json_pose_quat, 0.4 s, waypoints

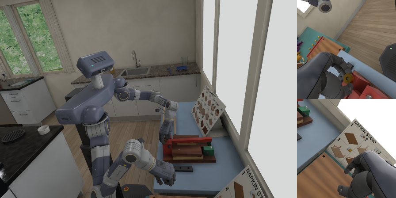R 414 -358 243, 0 0 -100, 99 17 0, 18, tips 15 24 125, 16 69 125, 7 44 74, -10 40 66, -22 39 59. L 381 35 139, 0 1 -100, 42 91 1, 20, tips 13 -31 123, 24 -66 125, 6 -66 125, -10 -42 56, -22 -41 51. Base. Camera 487 -846 887, -18 88 -43, 98 13 -13
{"right": {"position": [0.414, -0.358, 0.243], "rotation": [0.001, 0.643, 0.766, -0.001], "gripper": 0.018, "thumb": [0.015, 0.024, 0.125], "index": [0.016, 0.069, 0.125], "middle": [0.007, 0.044, 0.074], "ring": [-0.010, 0.040, 0.066], "little": [-0.022, 0.039, 0.059]}, "left": {"position": [0.381, 0.035, 0.139], "rotation": [0.000, 0.214, 0.977, 0.003], "gripper": 0.020, "thumb": [0.013, -0.031, 0.123], "index": [0.024, -0.066, 0.125], "middle": [0.006, -0.066, 0.125], "ring": [-0.010, -0.042, 0.056], "little": [-0.022, -0.041, 0.051]}, "base": [0.000, 0.000, 0.000]}

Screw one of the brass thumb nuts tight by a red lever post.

{"right": {"position": [0.414, -0.359, 0.242], "rotation": [-0.002, 0.643, 0.766, 0.000], "thumb": [0.015, 0.023, 0.125], "little": [-0.021, 0.039, 0.059]}, "left": {"position": [0.379, 0.035, 0.139], "rotation": [-0.001, -0.210, 0.978, 0.003], "gripper": 0.005, "thumb": [0.015, -0.035, 0.123], "index": [0.024, -0.065, 0.125], "ring": [-0.010, -0.042, 0.057], "little": [-0.021, -0.041, 0.052]}}
